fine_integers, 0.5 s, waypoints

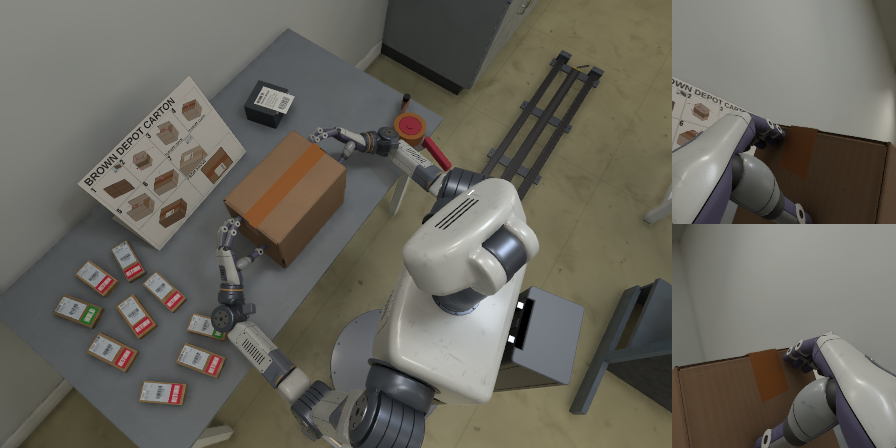R 448 -371 165, 38 92 -11, 72 -21 66, 93, tips 14 -8 124, 21 101 125, 4 100 125, -12 101 122, -28 100 105. L 525 -68 163, -13 -98 -12, -73 18 -66, 91, tips 12 7 124, 20 -99 126, 4 -98 125, -13 -101 122, -28 -101 104. Base. Camera 174 244 1227, 13 -37 -92, -92 -40 3
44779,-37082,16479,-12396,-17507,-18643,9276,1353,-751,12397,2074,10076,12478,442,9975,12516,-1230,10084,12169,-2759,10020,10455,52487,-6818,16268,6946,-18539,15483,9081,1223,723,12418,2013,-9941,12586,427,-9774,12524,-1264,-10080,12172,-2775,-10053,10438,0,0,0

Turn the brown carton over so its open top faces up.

44670,-36693,19422,-14526,-12189,-14304,9114,1686,-669,12432,2174,9876,12578,342,10075,12516,-1224,10046,12167,-2753,9982,10494,51959,-7437,19399,10520,-14610,10912,8490,1494,261,12481,2131,-9780,12553,428,-9873,12525,-1267,-10052,12177,-2770,-10117,10372,1,-10,1
